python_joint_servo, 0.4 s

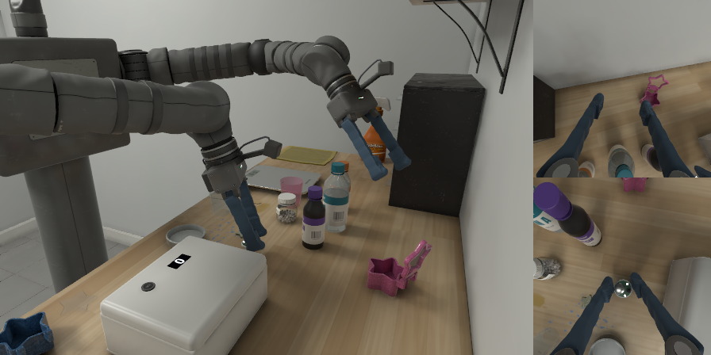R joints 94 14 -101 91 -124 80 29, 583 54 47, 29 16 -94, 49 -87 0, 33. L joints 98 43 -97 82 -121 61 16, 767 239 169, 65 -17 -74, -25 -97 0, 70. Camera 920 -419 385, -51 78 -35, 84 55 0
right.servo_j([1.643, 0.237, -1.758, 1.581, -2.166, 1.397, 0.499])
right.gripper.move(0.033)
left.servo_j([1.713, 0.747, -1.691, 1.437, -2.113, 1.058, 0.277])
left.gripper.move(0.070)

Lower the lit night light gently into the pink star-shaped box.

right.servo_j([1.565, 0.249, -1.710, 1.477, -2.404, 1.134, 0.621])
right.gripper.move(0.029)
